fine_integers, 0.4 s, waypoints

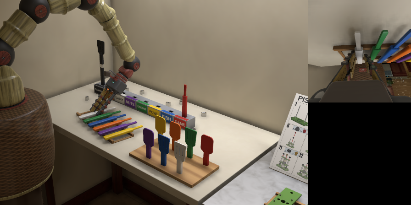R 466 -41 33, -70 15 -70, -21 -98 0, 30. Base. Camera -670 -1440 889, 67 61 -42, 67 -74 0
46633,-4101,3328,-28069,2977,11765,2988,0,0,0

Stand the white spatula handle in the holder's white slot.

46613,-4044,3317,-28070,2979,11771,0,4,0,0
